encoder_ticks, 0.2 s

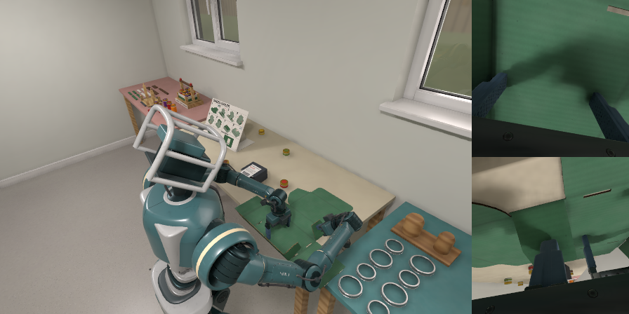R joints 46 15 -24 55 -111 88 -79, 577 -115 863, 0 68 -74, -100 0 0, 0. L joints 63 15 -86 83 -115 84 -22, 448 19 815, 0 0 -100, 100 0 0, 109. Torso joints 425. Base. Camera -149 -639 1829, 43 71 -55, 82 -56 -8
2573,2214,1780,2674,781,3044,1153,0,2769,2215,1066,2987,738,2999,1800,109,425,0,0,2048

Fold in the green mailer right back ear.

2572,2184,1762,2644,771,3010,1147,0,2762,2214,1061,2980,732,2989,1798,110,424,0,0,2048
